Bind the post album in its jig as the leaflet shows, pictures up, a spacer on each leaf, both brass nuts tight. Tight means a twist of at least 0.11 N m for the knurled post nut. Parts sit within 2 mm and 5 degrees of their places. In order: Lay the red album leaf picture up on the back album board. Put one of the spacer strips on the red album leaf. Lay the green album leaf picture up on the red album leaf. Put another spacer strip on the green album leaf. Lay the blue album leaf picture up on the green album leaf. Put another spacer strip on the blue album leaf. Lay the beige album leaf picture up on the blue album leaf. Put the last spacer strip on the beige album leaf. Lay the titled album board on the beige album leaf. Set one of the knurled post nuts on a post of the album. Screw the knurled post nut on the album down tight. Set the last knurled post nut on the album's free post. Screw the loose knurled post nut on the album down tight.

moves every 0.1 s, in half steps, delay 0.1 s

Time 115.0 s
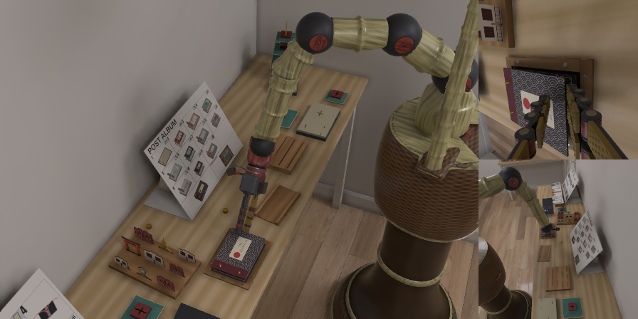C542 R497845549475579444532562572022e552692590

hold
hold
hold
hold
hold
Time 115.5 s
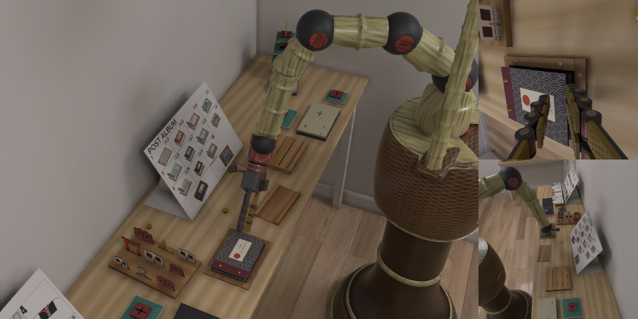C542 R498844551475579444531562572022e552692591

hold
R506494503
hold
R504496502
hold
hold
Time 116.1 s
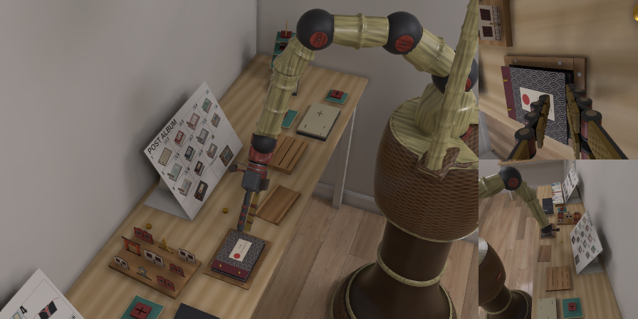C542 R499844551475579444531562572022e552691592

R502468503506490506500
R500440509514476513503
R495436515525458523500
R495456519530444529504
R489472520533434530500
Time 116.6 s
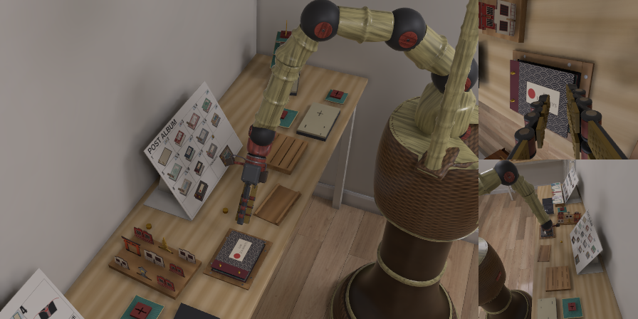C542 R498836553477582447514556582022e556683591

R487480521535432529500
R490486522534430527500
R491488521533428525503
R492492523531426522500
R494494522530426520500
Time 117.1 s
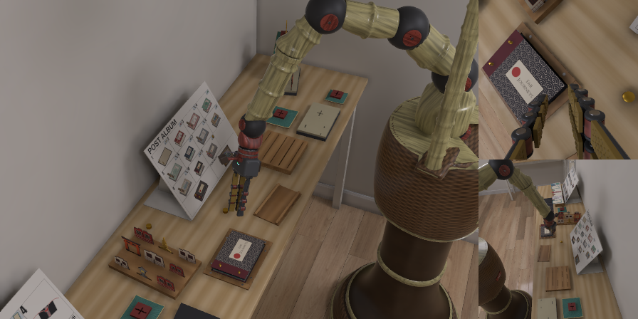C542 R494832559483591461450526583029e558677589

R491496521529426518500
R491496521528426516503
R491498521528424512500
R492500523526424508500
R489500525525424507500
